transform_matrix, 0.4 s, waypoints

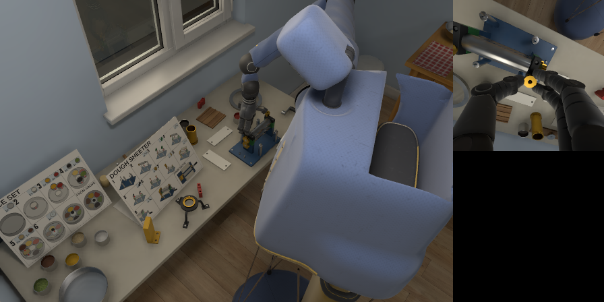R 404 -544 159, 0 0 -100, 4 100 0, 13, tips 0 -19 176, 15 17 177, -15 18 178. Base. Camera 46 692 1523, 23 -60 -77, -93 -35 0
matrix: -0.999 0.045 0.005 0.404 0.045 0.999 0.003 -0.544 -0.005 0.003 -1.000 0.159; gripper: 0.013; thumb: 0.000 -0.019 0.176; index: 0.015 0.017 0.177; middle: -0.015 0.018 0.178
base: 0.000 0.000 0.000

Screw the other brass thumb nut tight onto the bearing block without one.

matrix: -0.687 0.727 0.004 0.403 0.727 0.687 -0.001 -0.543 -0.004 0.003 -1.000 0.159; gripper: 0.001; thumb: 0.000 -0.015 0.174; index: 0.015 0.015 0.177; middle: -0.015 0.014 0.177
